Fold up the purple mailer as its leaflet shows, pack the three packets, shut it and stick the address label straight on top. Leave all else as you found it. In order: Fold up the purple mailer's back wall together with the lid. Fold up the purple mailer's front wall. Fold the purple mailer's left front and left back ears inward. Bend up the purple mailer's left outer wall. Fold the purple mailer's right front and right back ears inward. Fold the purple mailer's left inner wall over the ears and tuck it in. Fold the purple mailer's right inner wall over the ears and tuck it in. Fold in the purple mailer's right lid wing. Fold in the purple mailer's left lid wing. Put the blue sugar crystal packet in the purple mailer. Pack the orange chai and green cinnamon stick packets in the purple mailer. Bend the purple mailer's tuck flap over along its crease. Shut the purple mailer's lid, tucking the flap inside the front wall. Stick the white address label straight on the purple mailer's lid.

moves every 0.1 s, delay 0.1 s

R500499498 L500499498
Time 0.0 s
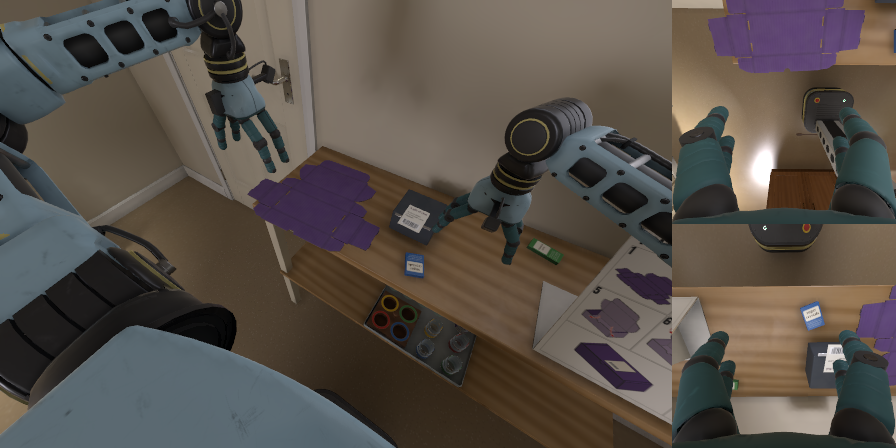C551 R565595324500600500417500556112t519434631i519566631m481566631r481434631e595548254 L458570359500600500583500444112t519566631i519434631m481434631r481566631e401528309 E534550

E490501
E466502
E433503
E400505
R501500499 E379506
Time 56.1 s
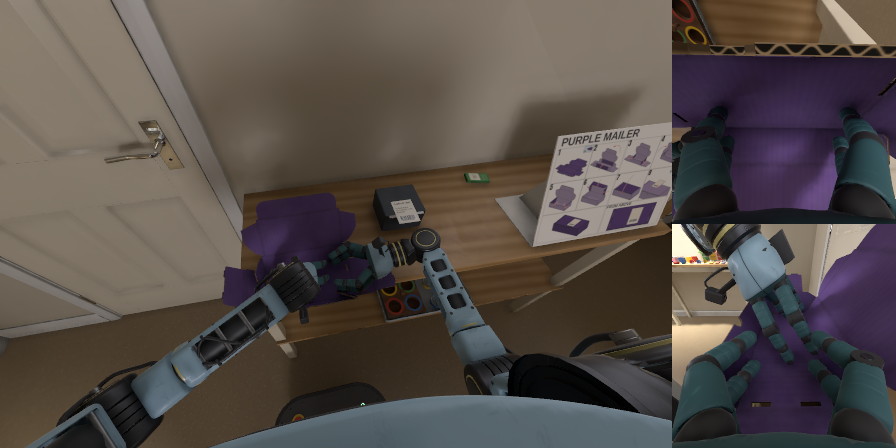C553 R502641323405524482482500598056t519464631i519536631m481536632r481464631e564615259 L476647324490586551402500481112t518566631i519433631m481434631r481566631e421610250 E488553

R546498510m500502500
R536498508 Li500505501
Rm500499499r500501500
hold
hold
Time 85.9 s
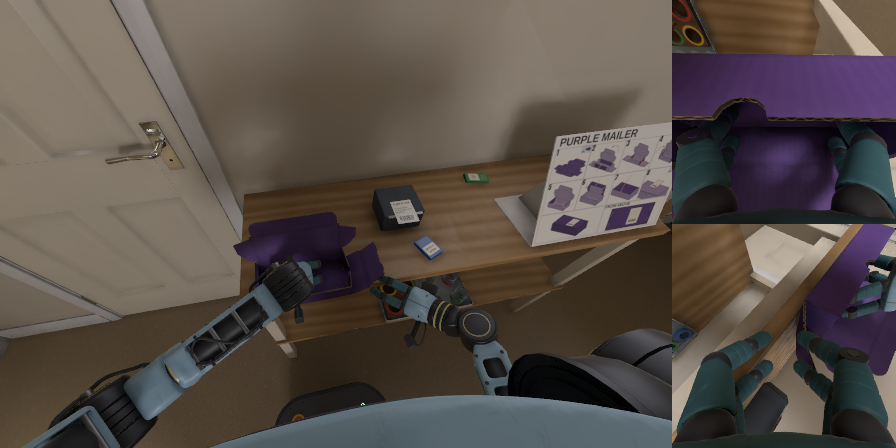C553 R527647316431542559442419489026t519479631i519521631m481519630r481479631e565604210 L473647324490586551402500481097t519557632i519444632m481440631r481560631e419609250 E488553

R494482529492489502500m500504501 Li500515503
R493483527490486502500m500502501 Lt502495501i500514503
R490485522488484501500i500502501m500499500 Lt502496501i500513503
R484487516487481500500 Li500512503
R479489510487480499500i500503501 Lt502496501i500511502
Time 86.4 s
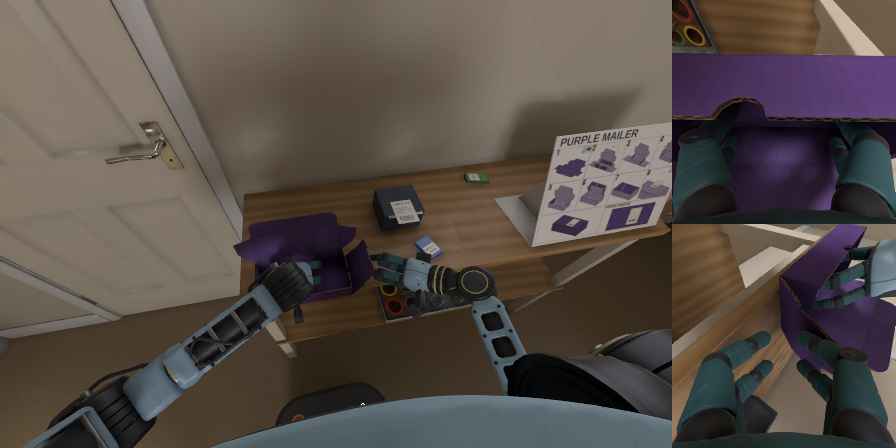C553 R524639326420546540447416490025t519479631i519520631m481522631r481479631e573610226 L473647324491586551402500481098t519558632i519444632m481440631r481560631e418609250 E488553

R475492507487480497500 Lt502497501i500510502
R472494504488481494500 Li500509502
R471496502491485490500i500504501e500503541 Li500508502
R471497499494490486500 Lt501498501i500507502
R473498497498495482500 Li500506501
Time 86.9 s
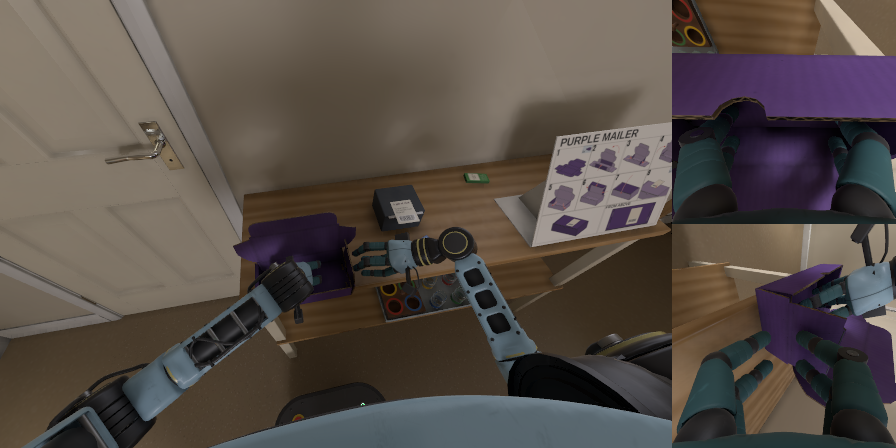C553 R514637327418556510443418489026t519479631i519521631m481521631r481479631e578613246 L473647324491586551402501481098t519558632i519444633m481440631r481560631e418609250 E488553

R475499496501498480500 Li500505501
R480500497503499478500i500505501 Lt502499500i500504501
R483502498504499476500i500506502 Li500503501
R488503499504499475500 Lt502499500i500502501
R491504500504499475500i500505501 Lt502500500i500502501
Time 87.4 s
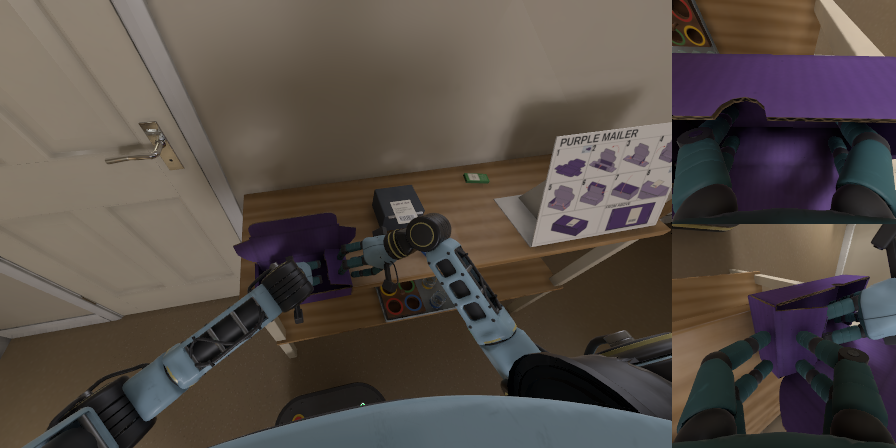C553 R507637325435575508425436486026t519479631i519521631m481521631r481479631e577613256 L473647324491586551402501481098t519558632i519444632m481440631r481560631e418609250 E488553

R492505501503499475500i500503501 Li500501501
R493505501503499475500e483499527 Lt502501500i500500501
R493507501502499475500i500500501 Lt502502500
R494508501501499477500i500499500 Li500499500
R495512501500500481500i500498500 Lt502503500i500498500
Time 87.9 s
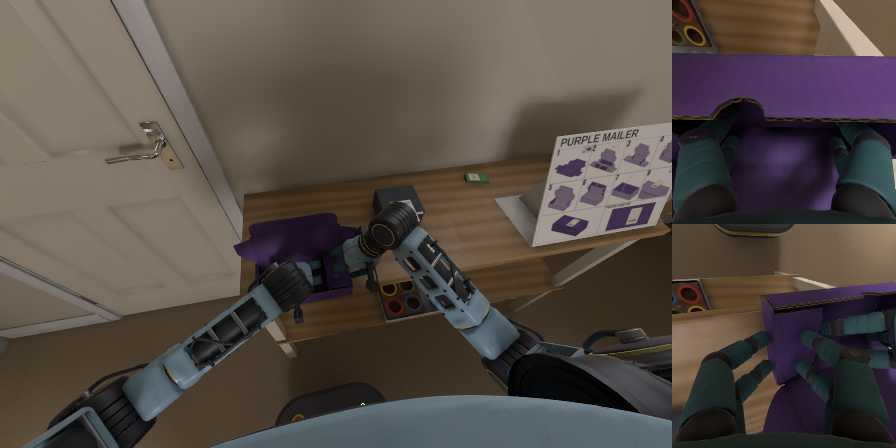C553 R505639325468594511406470483030t519479631i519525632m481521631r481479631e573612266 L473647324491586551402501481098t519558631i519444632m481440631r481560631e419609250 E488553

R496514500499500485500i500498499 Li500497499
R497517500498500487500i500498499 Lt502504499
R497518500498499489500i500498500 Li500496499
R497514501498499492500i500498500 Lt502505499i500495499
Li500495499
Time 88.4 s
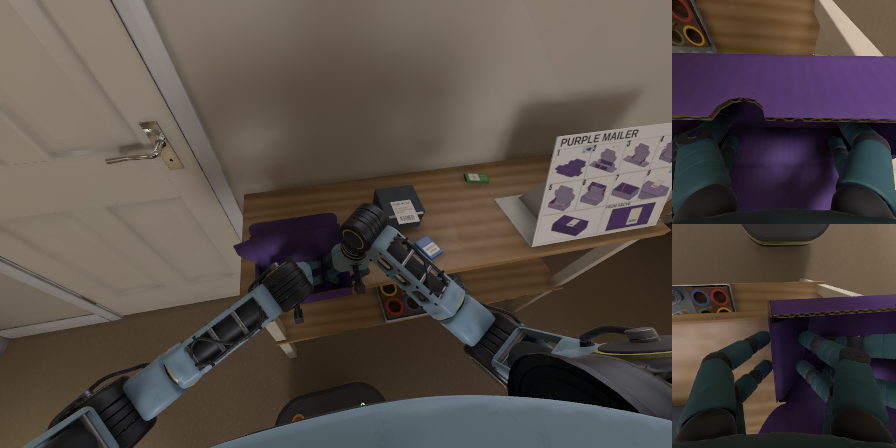C553 R504645325487599510402489482028t519479631i519523631m481521631r481479631e567611272 L473647324491586551402500481100t519559631i519443632m481440631r481560631e419609250 E488553

Ri500498500 Lt502504499i500495499
R500503501500500500500i500498500 Li500494499
hold
Ri500498500 Lt501500500i500494499
Rm500496500 Lt501499501i500494499
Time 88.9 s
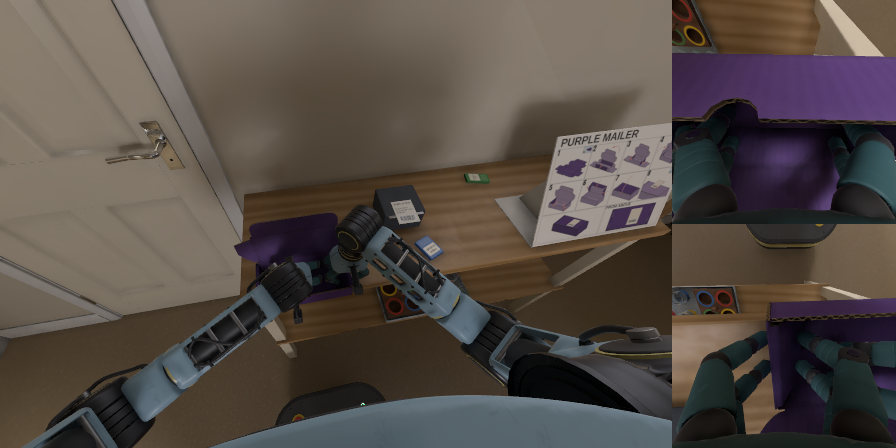C553 R504646325490599509402492482027t519478631i519522631m481521631r481479631e566611273 L473647324491586551402501481106t519564630i519442631m481440631r481560631e419609249 E488553

R501502501i500499500m500495500 Lt501497501i500494499
R502502501m500495500
R503502502t500505499i500491498m500493498r500509498 Lt501496501i500494499
R505501502t500512496i500482493m500483493r500518493 Lt501496502
R505501502t500517493i500474488m500475487r500526488 Lt501495502
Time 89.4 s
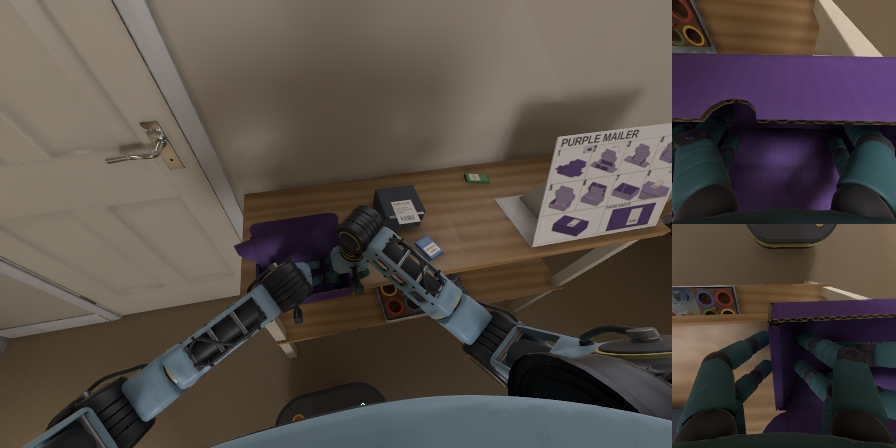C553 R505646325490599509402492482023t519480631i519519631m481518631r481481631e567611273 L473647324491586551402501481108t519563630i519439631m481440631r481560631e419609249 E488553

R505501502t500514494i500478490m500477489r500523490 Lt501495502
Rm500479490r500521491 Lt501494502i500497499
Rt500511496 Lt501494502
Ri500486493m500484492 Lt501493502i500498499
R500498501500500501500t500511496i500486494m500483492r500519491
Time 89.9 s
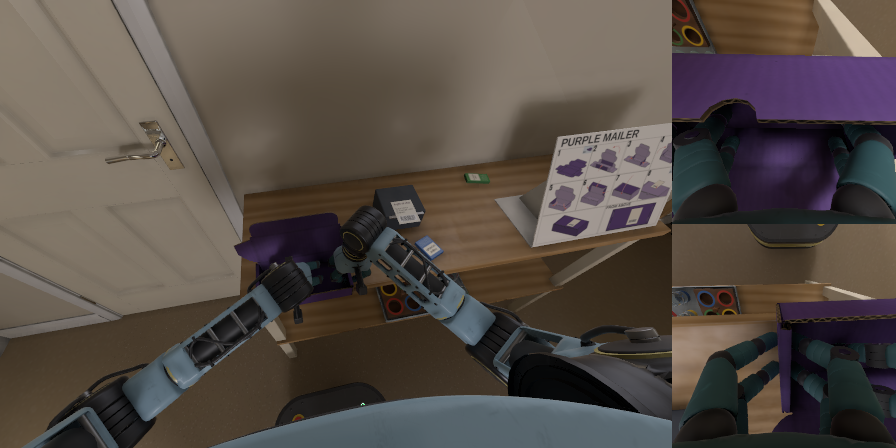C553 R506647325490599509402492482005t519488628i519509627m481509628r481489629e568611272 L473647324490586550402500481109t519563630i519438631m481440631r481560631e419609249 E488553

R500498500499500506500 Lt501492502i500499500
R499497500498500513500
R498498500499500508500t500510496 Lt501491502i500500501
R498499500501500496500r500519490 Lt501491503i500501501
R497501500502500486500 Lt501490503
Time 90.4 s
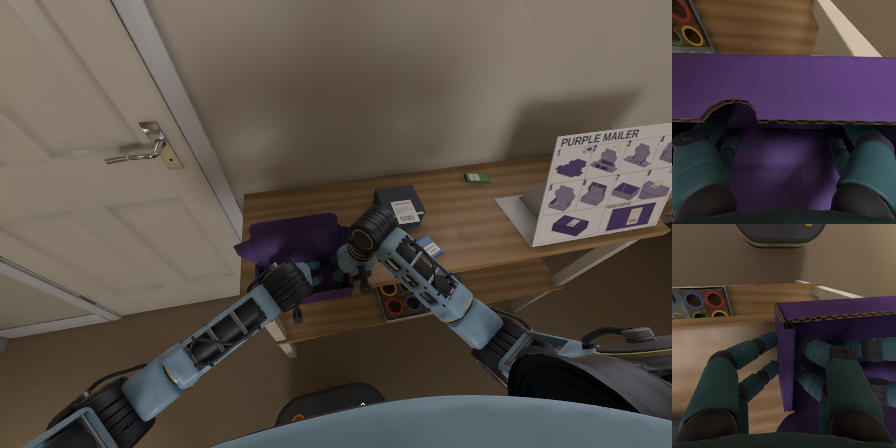C553 R506646325482598508403483482005t519488629i519509628m481509629r481489629e570612270 L473647324490586550402500481109t519563630i519438630m481440631r481560631e418609249 E488553

R497504500503500483500 Lt501489503
R497506500503500486500 Li500501500
R498509500502500489500 Lt501488503
R498512500501500490500 Li500503501
R498514501501500489500 Lt501488503
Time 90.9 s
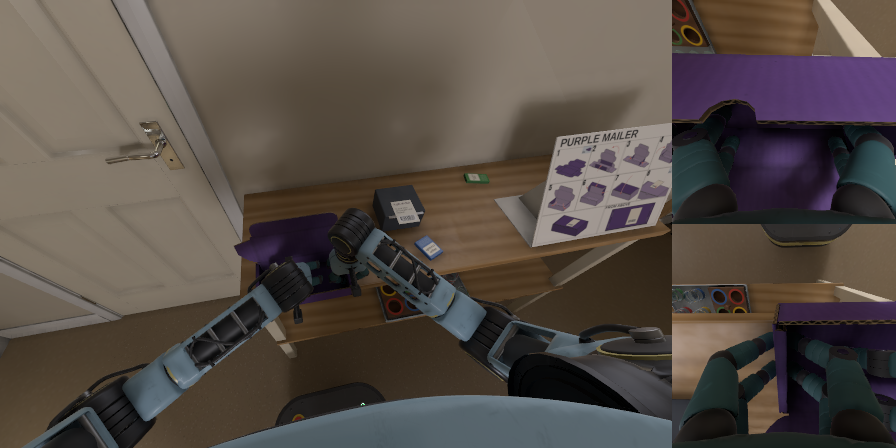C553 R506647325501599512402503482004t519488628i519508628m481508628r481489629e565611275 L473647324490586550402500480109t519562630i519437630m481440631r481560631e419609250 E488553

R498515500501500491500i500485492 Lt501487504i500504502
hold
Lt501487504i500505502
R500513501 L501511502t501486503i500506502
hold
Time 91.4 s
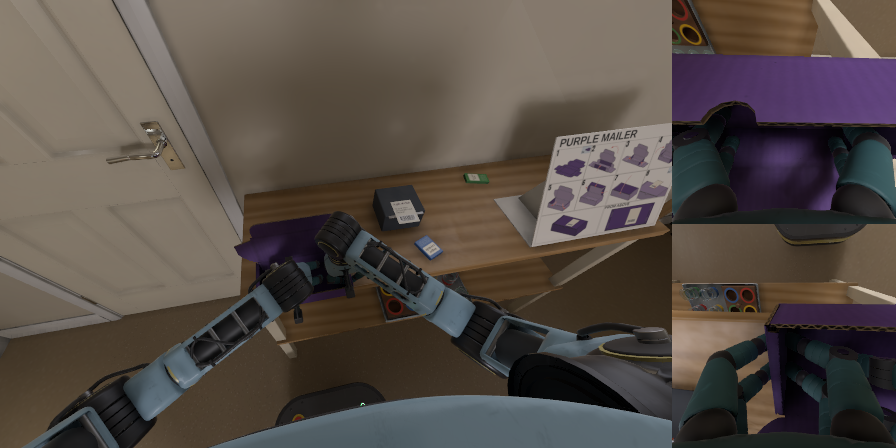C553 R505648326510599514402512483004t519487629i519506626m481507627r481487629e562610278 L473647324489586551402500480109t518562631i519437630m481440631r481560631e419609250 E488553

Li500507502
R500512501t500507498i500492497m500491496r500513495 Lt502486503
R500510501t500501499i500499499m500498499r500502499 Lt502485503i500508503
R500508501t500498500i500502500m500502500r500498500 Li500509503
R500505501t500497500i500504501m500504501r500497500 Li500510503
R500498501t500494501i500509502m500510502r500494501
R500495500t500492501i500514503m500514503r500492501 Lt502485503i500511503
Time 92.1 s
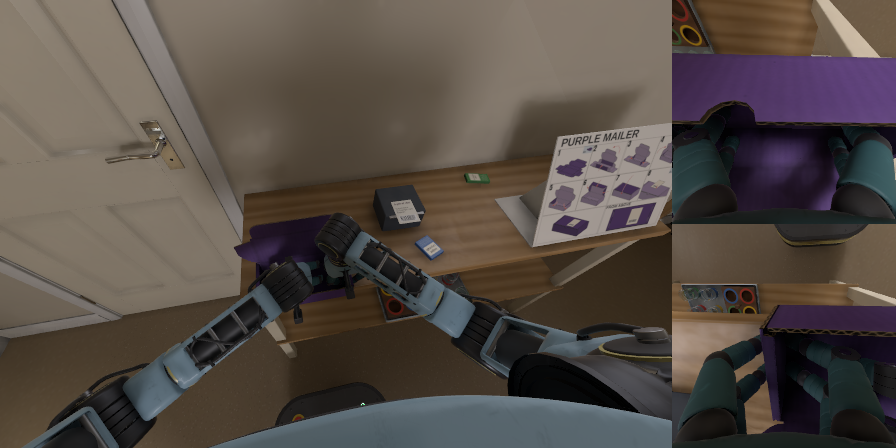C553 R505649325510599513402512483009t519484629i519509627m481509627r481484629e562610277 L473647324490586550402500480108t518561631i519437630m481440631r481560631e419609250 E488553

R501488501500500502500t500494502i500514504
R501473501500500507500i500509503m500508502r500496501 Lt502484503i500512503
R503461502500500513500m500505502 L501509502i500513503
R505459503500500518500t500499500m500503501 L502503505
R507466504500501520500i500501500e515503487 L501498509i500514503
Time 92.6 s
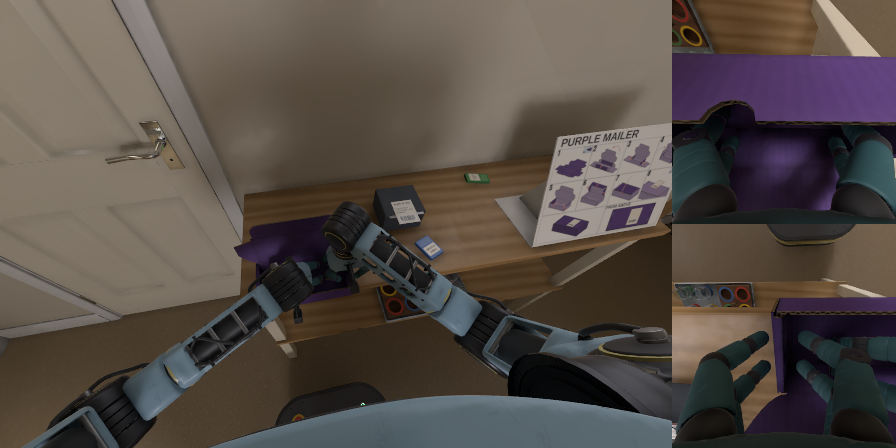C553 R506639325501599513402503483030t519477631i519523631m481523631r481477631e564610277 L473647324490586550402499481107t519560631i519437630m481440631r481560631e419609250 E488553

R508478506501501522500i500501500 L500496514
R509487507501502523500 L498496518t501490502
R510492507501502524500 L497498520t500496501i500503501
R511494507501503524500 L496499521t500501500i500493499
R511494507501503524500r500499500 L496499521t499507499i500491498
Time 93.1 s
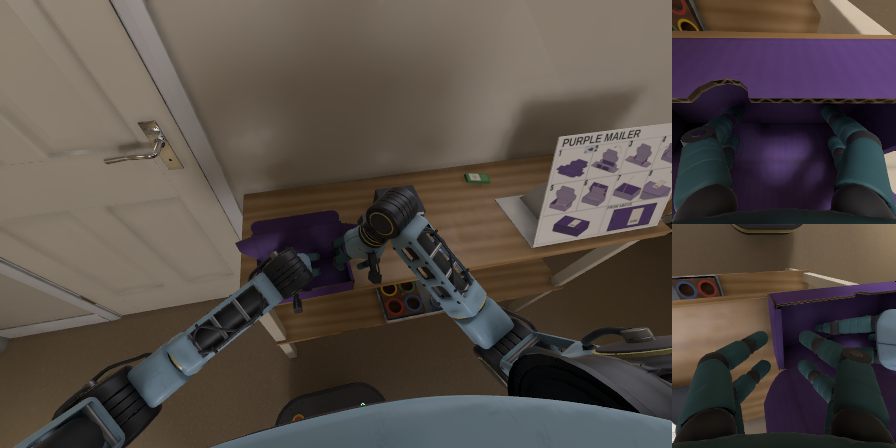C553 R508631327470594514405472484032t519476631i519524631m481524631r481477631e571611269 L472646329490586550402499481081t520547634i519450633m481440631r481560631e420608252 E488553

R510495507501503524500 L497501518t499511498i500492498
R510495507502503524500 L498504510t499510498i500495499
R510496507502503524500 L499508502t499507498
R510496507502503524500e502503474 L500510496
R510496508501503524500e498503478 L500510495
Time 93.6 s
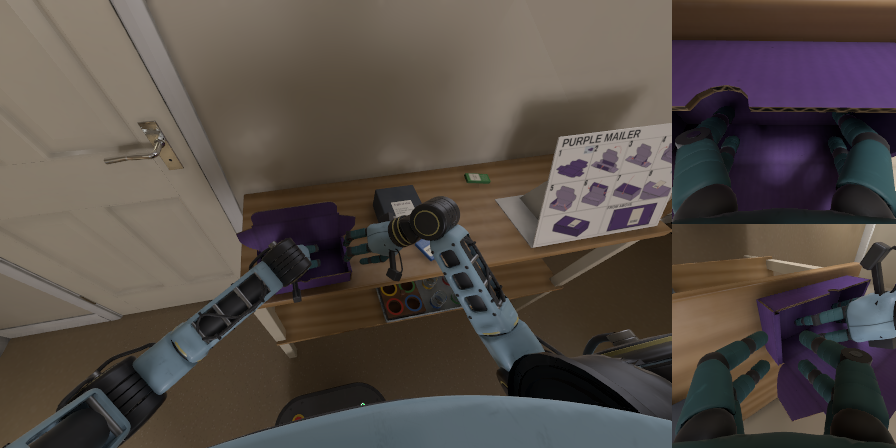C553 R511629330440578517420442487032t519476631i519524631m481524631r481476631e577612258 L471647335490586551402500481102t518559631i519440631m481440631r481560631e421607255 E488553

R510496511500502524500e495503483 L500510495
R510497514499502524500e494503492 L499510496t501501500
R510498519497501523500e493503502 Lt502501500
R510498522496500523500e491503511
R510497525495499523500
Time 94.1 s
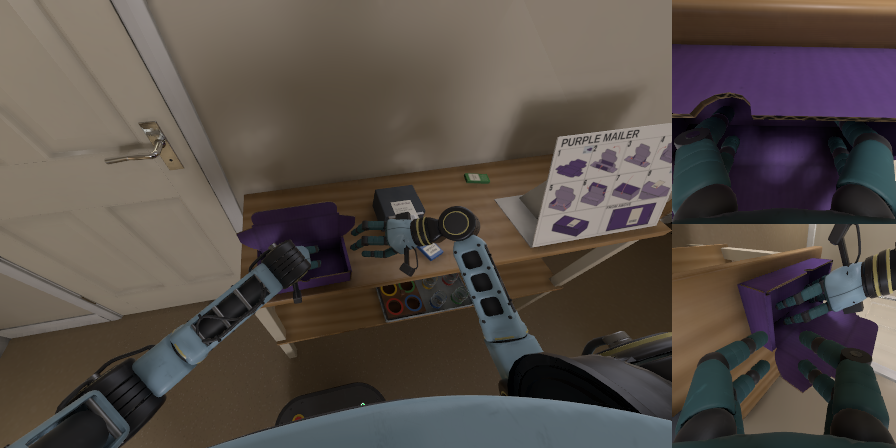C553 R515627336418554518443418490032t519476631i519524631m481524631r481476631e575614253 L472647335491585551402501481104t516560631i519440631m481440631r481560631e421607255 E488553

R508498522495498521500 Lt503501500
R505498514497499514500
R502499507 Lt504502500
Li500500499
Lt504502500
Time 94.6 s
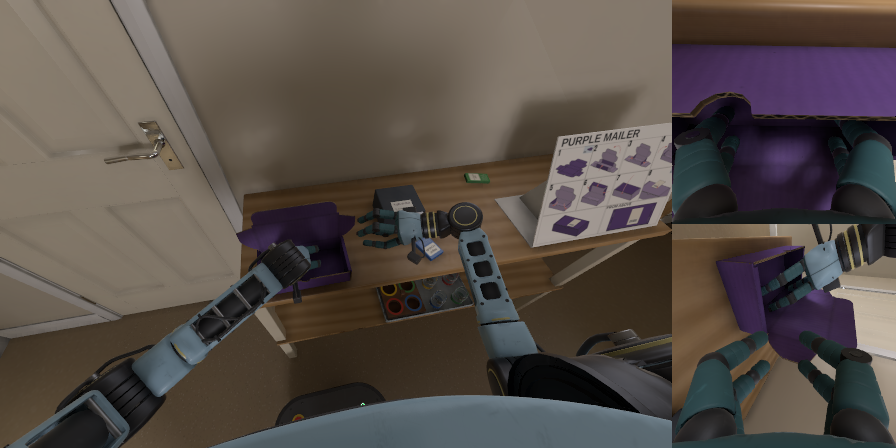C553 R518626342408536514463407493032t519476631i519524631m481524631r481476631e572614259 L472647335491585551402501481104t517560631i519440631m481440631r481560631e421607255 E488553

Lt505501500
Lt505501500i500499500
Lt505501500
R499499499 Lt505501500i500499501
R499499498
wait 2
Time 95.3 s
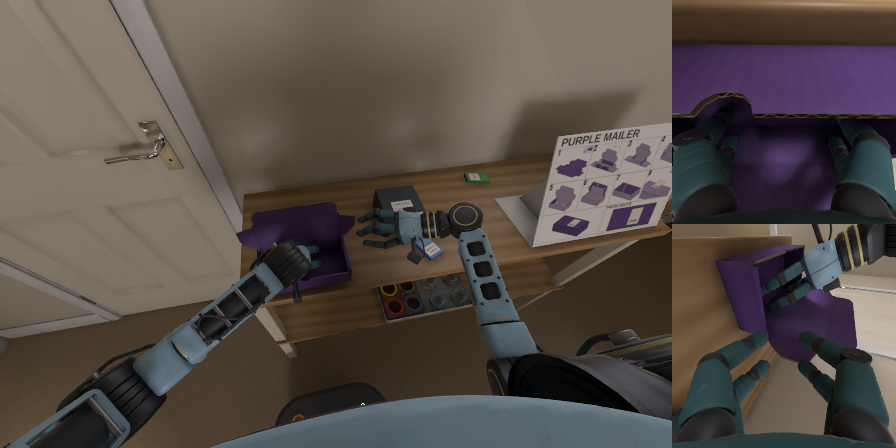C553 R518626342408536515463407493032t519476631i519524631m481524631r481476631e572614258 L472647335490585551402500482105t518561631i519440631m481440631r481560631e421607255 E488553

Lt504500500
hold
Li500500501
R499500501t500503500i500497500m500496500r500503500
R497500508499499506500t500504500i500495500m500495500r500505500 Lt504499499
R495501516498499512500t500504500m500495500
R487501518497499516500t500504500i500495500m500496500r500505500
R479501514497500515500t500501499i500497499m500497499r500503499 Lt503498500
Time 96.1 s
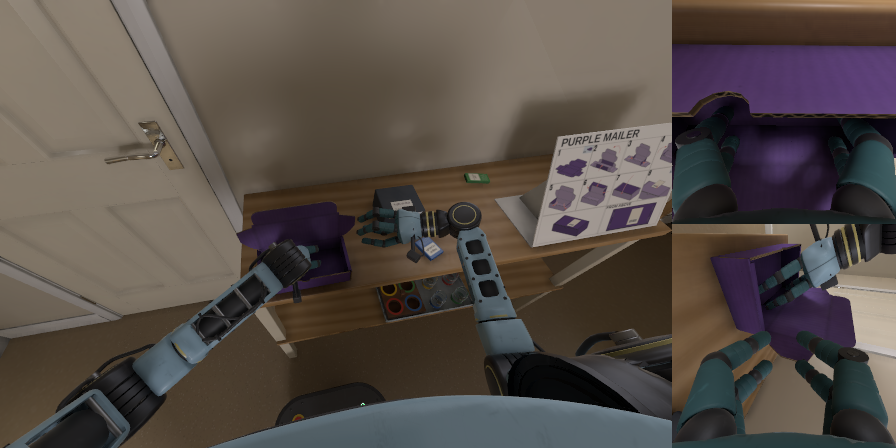C553 R517626344406531514468405494025t519479631i519520631m481520631r481479631e571614261 L471647335491585551402500482106t520561630i519439631m481440631r481560631e421607255 E488553

R479500503498500511500t500507498i500488496m500488496r500512496 Lt502498501
R483501492t500513495i500480492m500480492r500520492 Li500501500
R492500482499500503500t500515494i500478490m500478490r500522490 Lt501497502
R497500476t500496502i500507503m500508503r500493503
R497500473 Lt501496502
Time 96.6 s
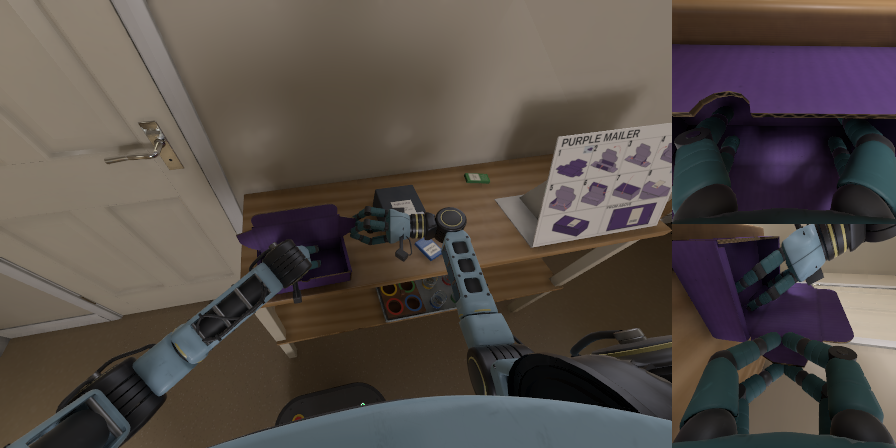C553 R511626345402517513482402496000t519491627i519504625m481505626r481494626e566614262 L472647334490586551402500481107t520562630i519439631m481440631r481560631e421607255 E488553

R492500473
R486500476r500491503 Lt501495502i500501501
R480500479i500503501m500504501r500493503 Li500502501
R475500486m500505502r500497502
R472500492r500500501 Lt501494501
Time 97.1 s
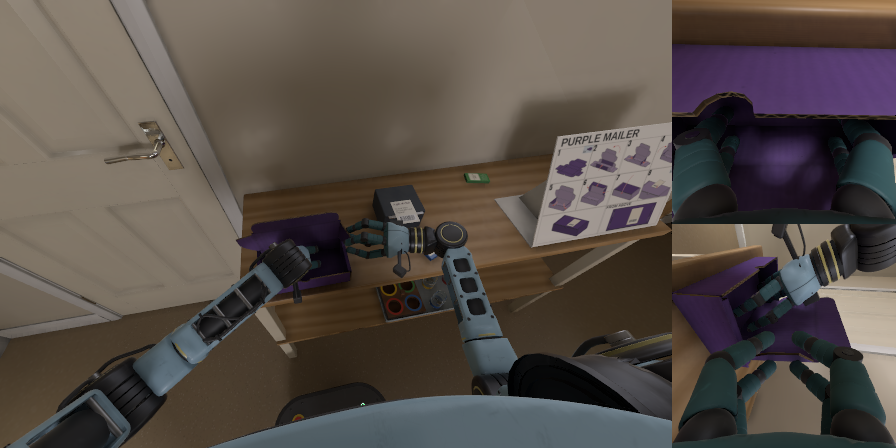C553 R507626336402517513483402497017t519483631i519516631m481514630r481482631e565616252 L471647334490586551402500481106t519562631i519439631m481440631r481560631e421607255 E488553

R471500501m500505502r500501499
R472500508
R475500515m500504501r500501499 Lt501494502
R477500518m500503501 Li500503501
R484500516 Li500504501
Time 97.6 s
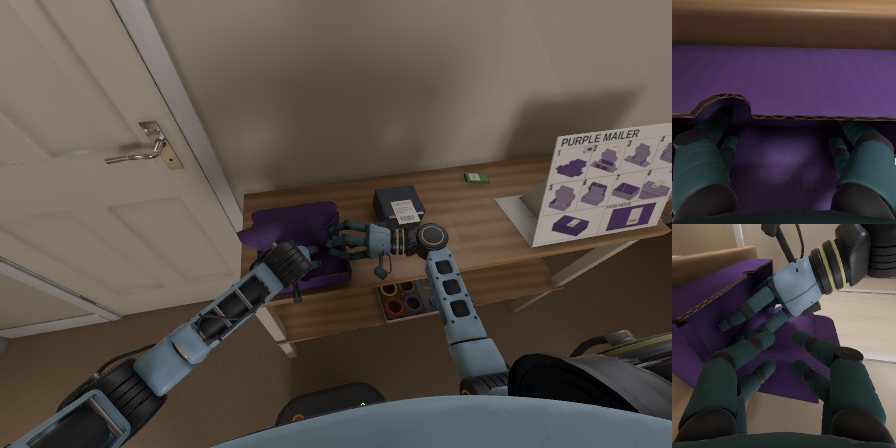C553 R497626336402516512483401497018t519483631i519517631m481518631r481483631e560616254 L471647335490586551402500480107t519561630i519438631m481440631r481560631e421607255 E488553

Rm500499500 Lt501494502
Rm500497499 Lt501493502
R499500501
R504500493 Li500505501
R510500483501501498500
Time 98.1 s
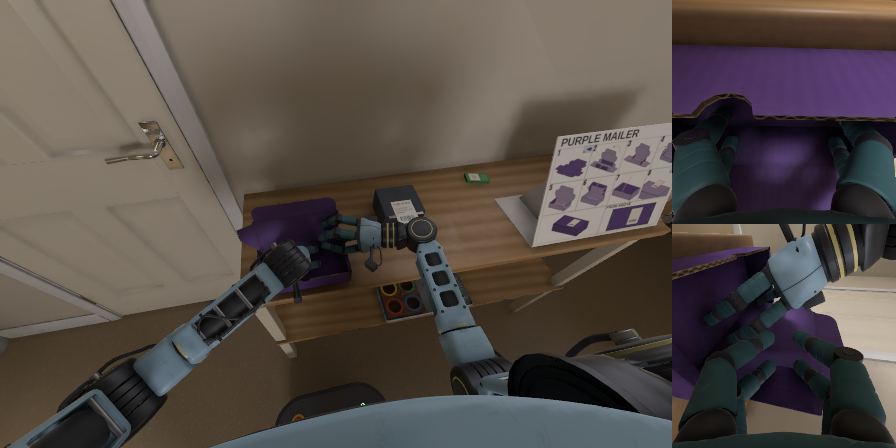C553 R493626340402517512483402497018t519483631i519517631m481518631r481483631e558616258 L471647335490586551402500480106t518561631i519439631m481440631r481560631e421607255 E488553

R514499476502501495500
R515498473503501491500r500500501 Lt502492503
R514498473503502487500e514499471 Li500506502
R512498475503502484500e514497472
R508498481503502487500e510497480
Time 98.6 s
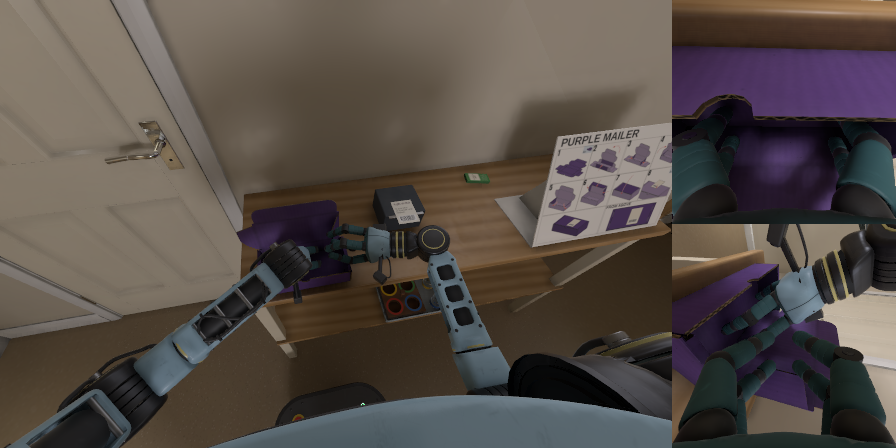C553 R498625331404525515474403495018t519483631i519517631m481517631r481483631e563616248 L471647334490586551402500480106t518561631i519439630m481440631r481560631e421607255 E488553

Rr500500499 Li500507502
Lt502491502i500507503
hold
Li500508503
hold
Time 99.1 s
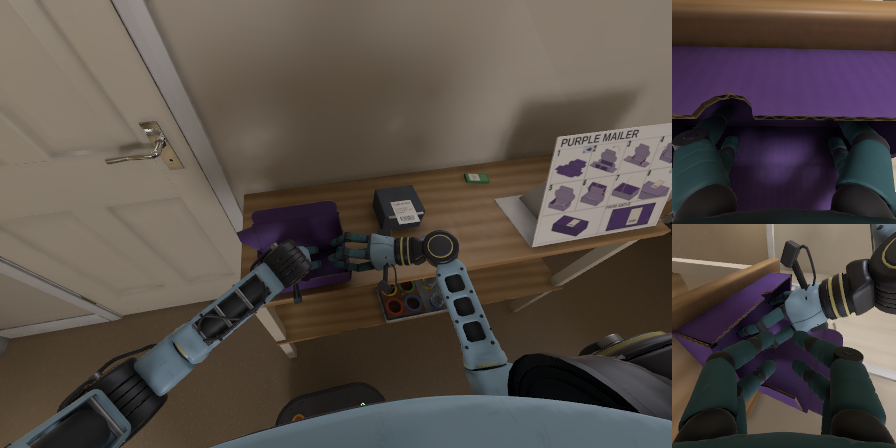C553 R500625327408535517463407493018t519483631i519517631m481517631r481483631e565616243 L471647334490586551402500481106t518561631i519438631m481440631r481560631e421607255 E488553

hold
Li500509502
R501501502 Lt502491501
Li500510502
Li500510503
hold
Li500511503
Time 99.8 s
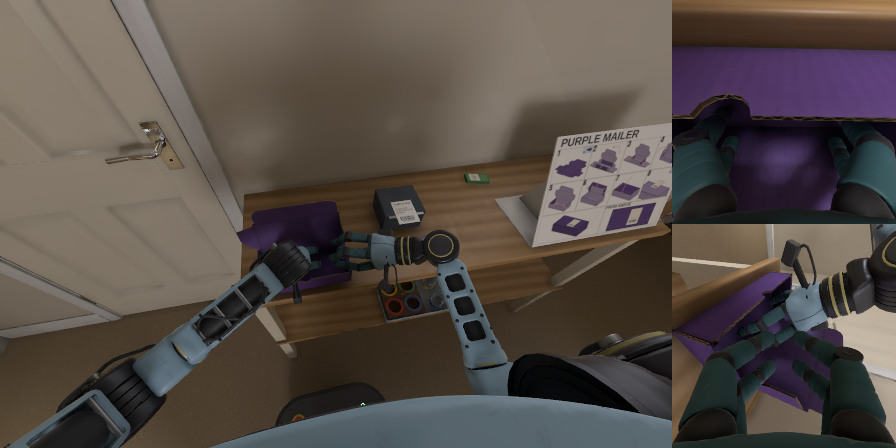C553 R501625327408535517464407493018t519483631i519517631m481517631r481483631e566616243 L471647334490586551402500481106t518561630i519438631m481440631r481560631e421607255 E488553

Lt502490503
hold
Rt500490500i500511500m500510500r500490500 L500502498t501485501i500514501m500510500r500490500
Rt500484500i500516500m500516500r500484500 L499482495t500485501m500512500r500487500
R497501501502501495500i500515500 L497462490500501498500m500512500r500488500
R491500501506502482500t500492500r500491500 L491447486501501494500t500488500i500512500m500512500r500488500
R484500500511503470500 L481447479500501487500t500489500i500511500m500512500r500488500
R480499500514504462500e499501517 L466456473500501477500t500489500i500511500m500512500r500488500
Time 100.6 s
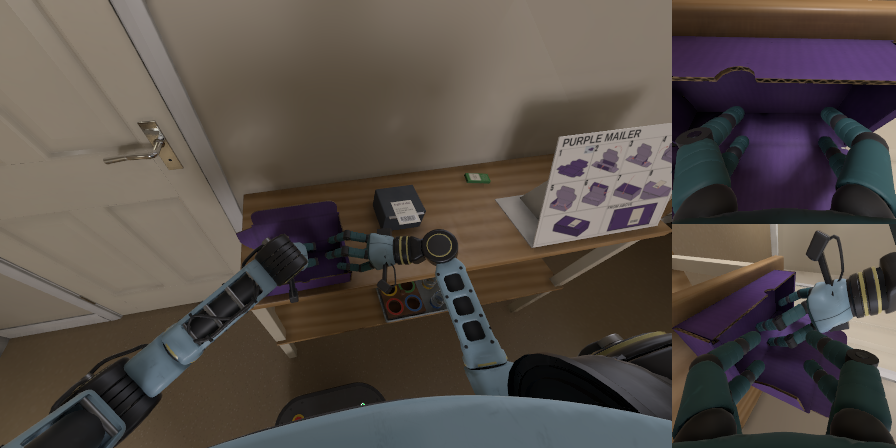C553 R500626327410540518458410492048t519468631i519531631m481532631r481469631e566616242 L471638331492586550402502482077t519545631i519452632m481453631r481547631e419607254 E488553

R478499502516505459500e490502523 L453468471499502468500t500488500i500511500m500512500r500488500
R478499503517506458500e483502528 L446480473499503461500t500488500i500511500m500512500r500488500
R478500503517506458500e477501533 L445489478500504457500t500488500i500511500m500512500r500488500
R479500503517506458500e471499536 L446495484501505455500t500487500i500512500m500512500r500488500e456472431
R480502504516506460500 L449498493502505455500t500494500i500513500m500512500r500488500e474478446
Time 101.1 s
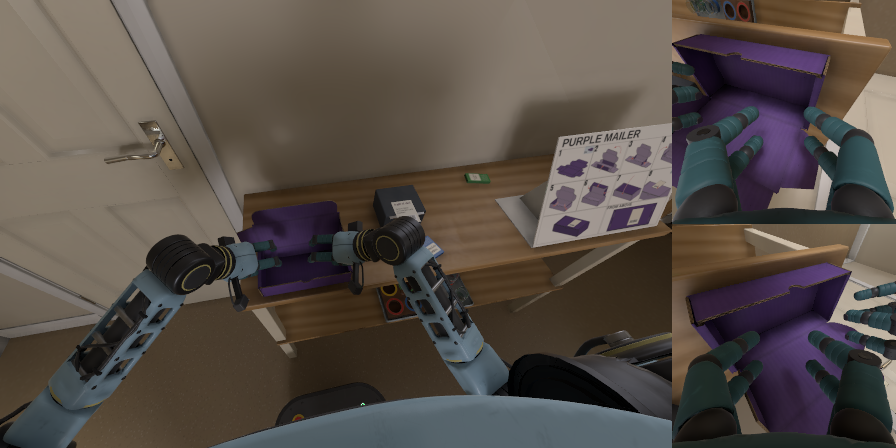C553 R492627328446576535416449480050t519467631i519533631m481533631r481467631e563616252 L455626322531582548411543484043t519527631i519468632m481470631r481530631e398602233 E488553

R482507506514505464500 L454500505503504455500t500494500i500512500m500506500r500495500e495494469
R484516508511504471500 L460502518505503454500i500506500m500506500r500495500
R487529510506503481500 L469503533507502454500t500496499i500505499m500504499r500496499
R490538511502501490500 L480503538507501459500t500489496i500516494m500517494r500483494
R493542511499500496500 L491501529506500473500t500500499i500502500m500502500r500498500
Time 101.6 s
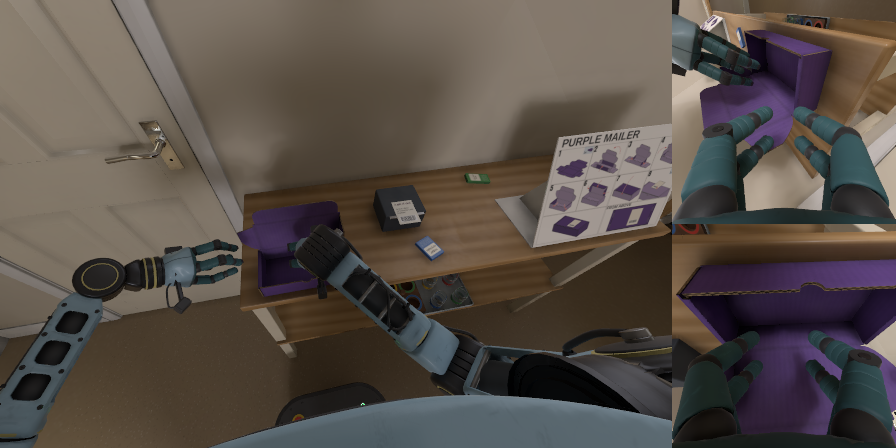C553 R485632331488585552402497482050t519467631i519533631m481533631r481467631e552615264 L438626324577545546454588491020t519517631i519481632m481481631r481519631e396601223 E488553

R496539510 Lt500503501r500501501
R498532506 Li500494502
R499523503499500501500 Lt500502501
hold
hold
